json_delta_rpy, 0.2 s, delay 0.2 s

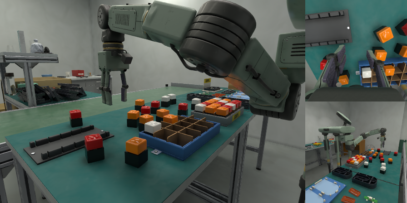R 629 283 133, 0 -1 -100, -9 -100 1, 52. Base. Camera 158 624 241, 65 -73 -21, -74 -67 0

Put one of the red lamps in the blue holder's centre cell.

{"arm": {"position": {"x": 46.9, "y": 12.2, "z": -2.1}, "rotation": {"roll": 0.4, "pitch": -0.1, "yaw": -2.2}}}
